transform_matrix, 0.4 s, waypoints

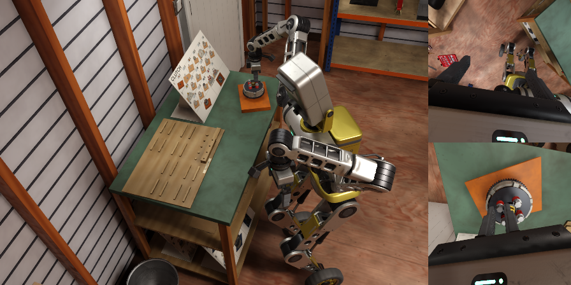R 78 -613 129, 0 0 -100, 24 97 0, 18. L 283 287 466, 0 0 -100, 0 -100 0, 110. Base. Camera 550 981 1527, -9 -66 -75, -97 24 -10
right matrix: -0.971 0.239 0.000 0.078 0.239 0.971 0.002 -0.613 0.000 0.002 -1.000 0.129; gripper: 0.018
left matrix: 1.000 0.000 0.000 0.283 0.000 -1.000 0.001 0.287 0.000 -0.001 -1.000 0.466; gripper: 0.110
base: 0.000 0.000 0.000

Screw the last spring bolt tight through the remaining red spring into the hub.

right matrix: -0.970 -0.243 0.000 0.078 -0.243 0.970 0.001 -0.613 0.000 0.001 -1.000 0.129
